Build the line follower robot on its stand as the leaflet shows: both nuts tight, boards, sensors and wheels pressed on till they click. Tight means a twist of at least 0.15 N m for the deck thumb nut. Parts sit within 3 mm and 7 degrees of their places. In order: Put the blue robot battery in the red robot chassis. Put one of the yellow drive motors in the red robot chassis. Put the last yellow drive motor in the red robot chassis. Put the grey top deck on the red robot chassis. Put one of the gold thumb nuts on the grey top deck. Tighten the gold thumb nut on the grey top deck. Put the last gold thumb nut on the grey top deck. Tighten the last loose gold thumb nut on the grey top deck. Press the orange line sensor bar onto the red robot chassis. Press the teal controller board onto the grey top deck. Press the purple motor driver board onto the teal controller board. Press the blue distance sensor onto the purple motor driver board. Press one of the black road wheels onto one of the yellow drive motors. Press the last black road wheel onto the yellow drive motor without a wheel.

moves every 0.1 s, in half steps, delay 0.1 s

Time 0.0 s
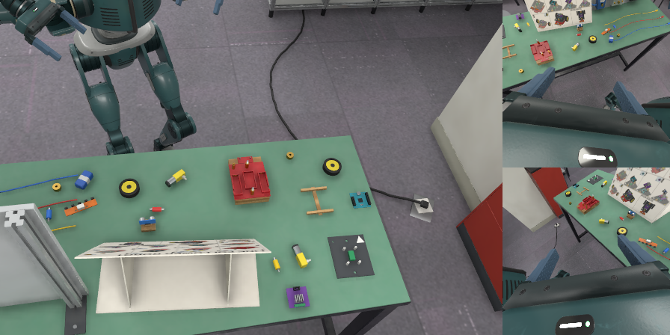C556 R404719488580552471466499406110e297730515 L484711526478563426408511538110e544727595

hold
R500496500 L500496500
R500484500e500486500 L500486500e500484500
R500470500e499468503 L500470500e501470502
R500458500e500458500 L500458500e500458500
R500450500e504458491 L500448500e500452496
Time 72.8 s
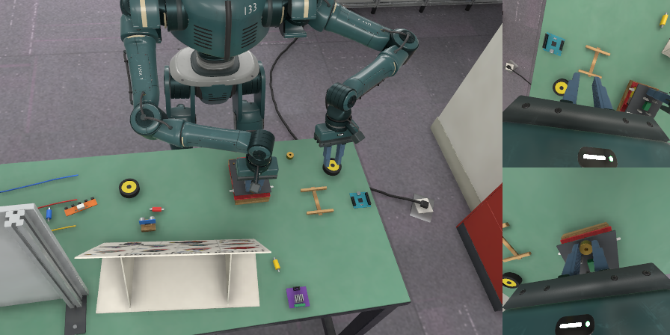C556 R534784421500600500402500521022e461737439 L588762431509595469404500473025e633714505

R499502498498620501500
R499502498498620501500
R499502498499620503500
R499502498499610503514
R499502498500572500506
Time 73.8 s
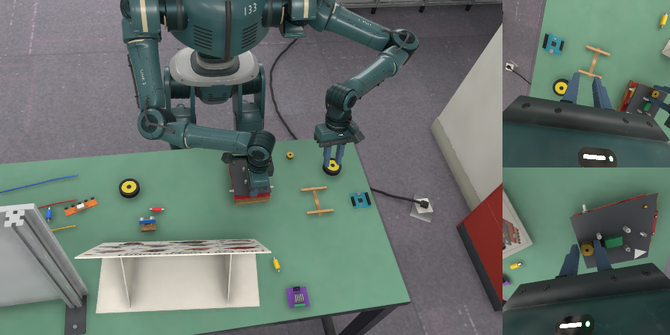C556 R533784421500600500482500598028e463744444 L588762431509595469404500473025e633714505

R502484499500418500500e492466477
R501490502502394499500e487458473
R500496500502384499500e490464478
R500498500500382500500
R499500498500380500500
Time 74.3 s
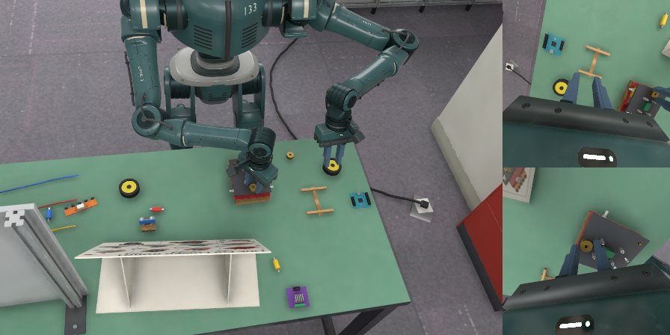C556 R534781421500600499408500540028e461736439 L588762431509595469404500473025e633714505

R500500500500380500500
R500500500502380499500
R500498500502378499500
R500500500500378500500
R500500500500380500500
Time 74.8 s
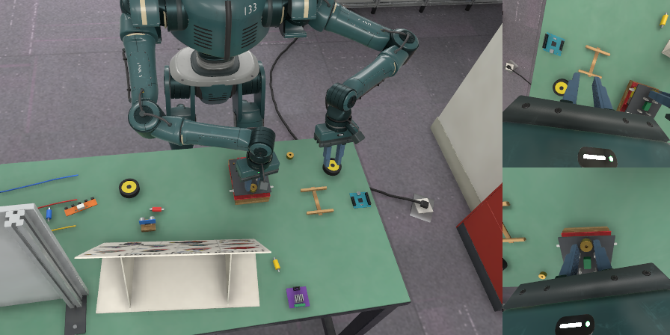C556 R533781421500600500417500444028e459729436 L588762431509595469404500473025e633714505

R500500500500380500500
R499498498500378500500e500490496
R500500500503378501500
R500500500503378501500
R500500500500380500500
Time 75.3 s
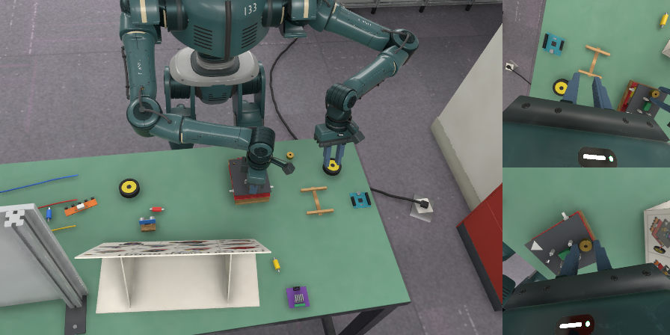C556 R533781421499600500514500401028e459725434 L588762431509595469404500473025e633714505

R500500500499380498500
R500498500502380499500
R500500500503380501500
R500500500500380500500
R500500500500378500500
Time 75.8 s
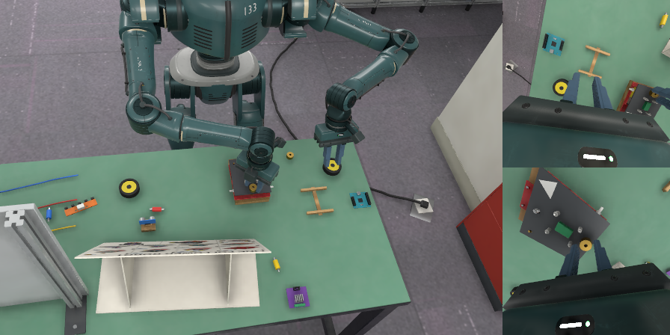C556 R533781421500600500595500469028e459721433 L588762431509595469404500473025e633714505

R500498500500380500500
R500500500500382500500
R500504500502380499500
R500506500501384502500
R502512499500406500500
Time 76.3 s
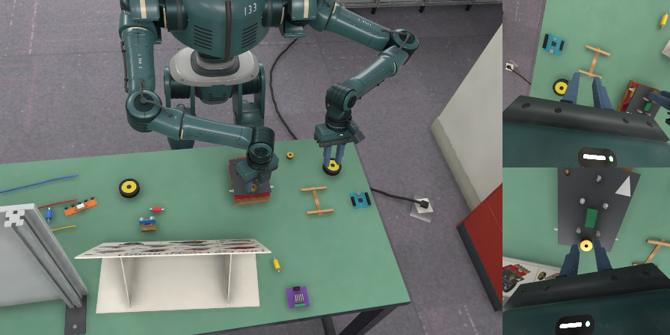C556 R533781421500600500570500572028e459717432 L588762431509595469404500473025e633714505

R502518499500434500500
R498514501500466500500
R498506501500488500472
R500502500500498500500
hold
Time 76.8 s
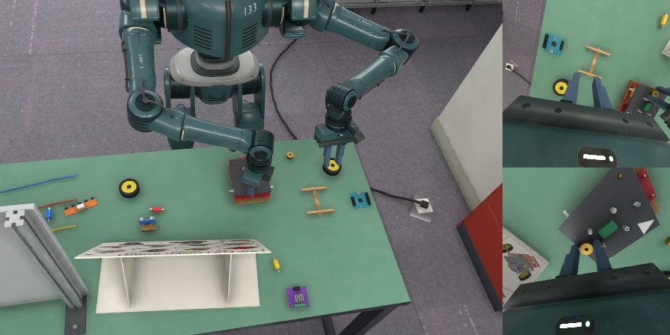C556 R534784421500600500534500594022e460718432 L588762431509595469404500473025e633714505

hold
hold
hold
R499500498500550500500
R499500498500600500500e499514503
R499500498498618501500
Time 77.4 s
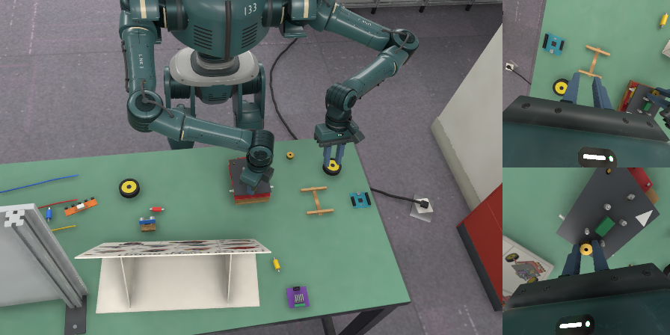C556 R533784421500600500565500576022e459719433 L588762431509595469404500473025e633714505

R501500497498618501500
R501500497498618501500
R501500497498620501500
R499500498498622501500
R499502498498620501500
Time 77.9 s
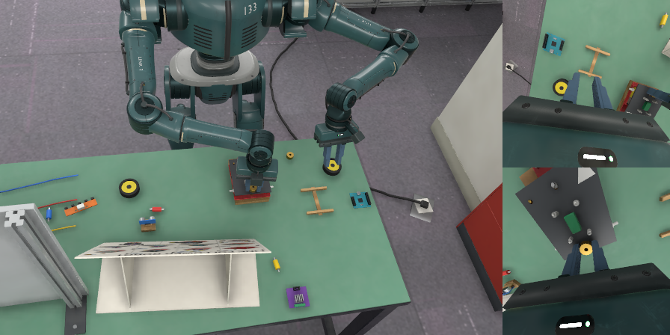C556 R533784421500600500597500476022e459722434 L588762431509595469404500473025e633714505

R501502497498620501500
R501502497500620500500e501522506
R501502497500622500500
R501502497498622501500
R501502497498620501500
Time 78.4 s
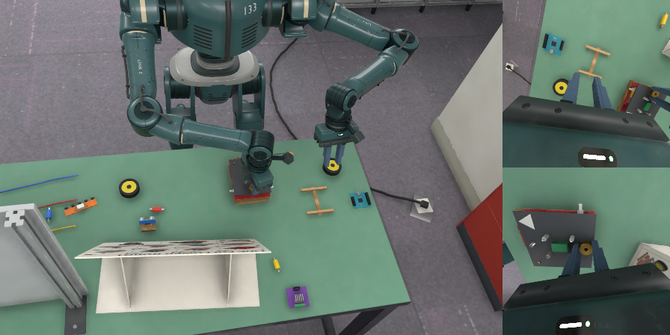C556 R533784421500600500511500401022e459727435 L588762431509595469404500473025e633714505

R501502497498620501500
R501502497498620501500
R501502497498620501500
R501502497498620501500e501526511
R501502497498620501500
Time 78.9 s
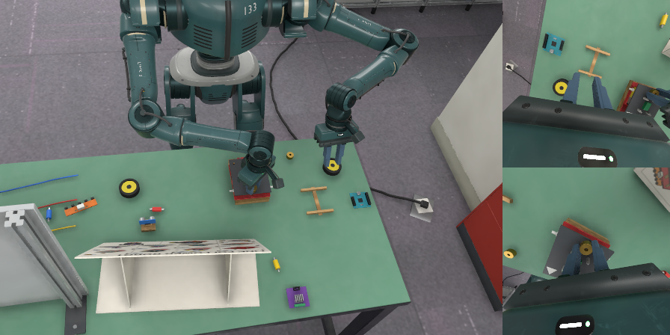C556 R533784421500600501423500437022e460732437 L588762431509595469404500473025e633714505

R501502497498622501500
R501502497497620502500
R501502497497620502500
R499502498498618501500
R499502498498620501500
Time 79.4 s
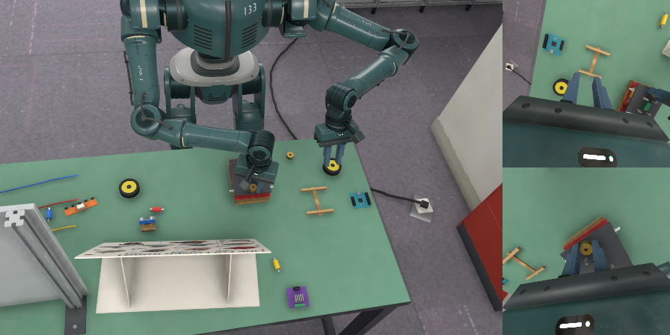C556 R534784421500600500414500551022e461738440 L588762431509595469404500473025e633714505

R499502498498622501500e511530519
R499502498498620501500
R499502498498610501514
R499502498500572500506
hold
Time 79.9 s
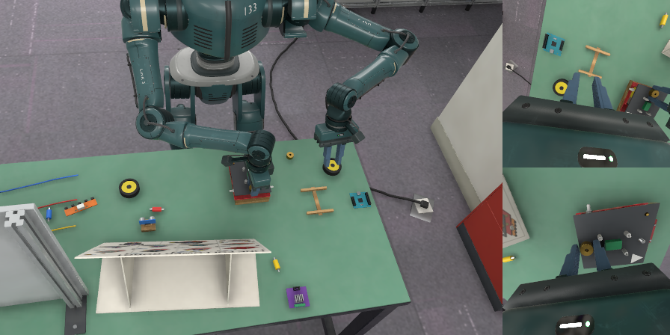C556 R533784421500600500483500599028e463744444 L588762431509595469404500473025e633714505

R501500502500504500500
R501498502500496500500
R501490502500476500500
R502482499500452500500
R502484499500422500500
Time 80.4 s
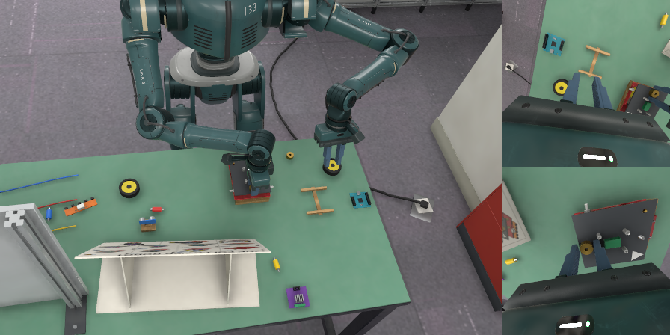C556 R534782421500600500468500595028e463742443 L588762431509595469404500473025e633714505

R500490500500400500500
R500496500500390500500
R500498500502388499500
R500500500502390499500
R499500498500388500500
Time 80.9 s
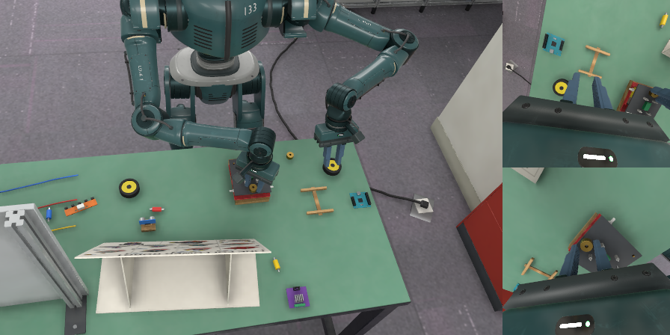C556 R534781421500600500401500515028e461735438 L588762431509595469404500473025e633714505

R500500500500390500500
R500498500500388500500e498484492
R500500500500390500500
R500500500503390501500
R500500500501388502500
